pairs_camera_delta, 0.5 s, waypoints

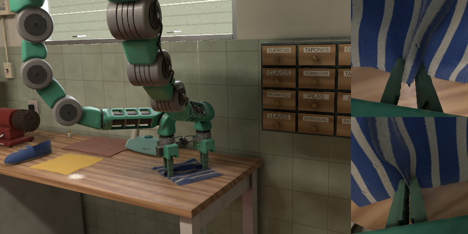R 121 221 1778, 5 98 21, -41 -17 89, 5. L -25 238 1713, 6 98 20, 41 16 -90, 21. Base. Camera 579, -5 -98 -20

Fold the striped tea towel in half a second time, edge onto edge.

R: position x=-1 y=+2 z=-1 grip=-5 | L: position x=-2 y=-3 z=-1 rotation rx=-0.1 ry=-0.1 rz=+0.3 grip=+23 | base forward=+0 left=+0 turn_left=+0.0
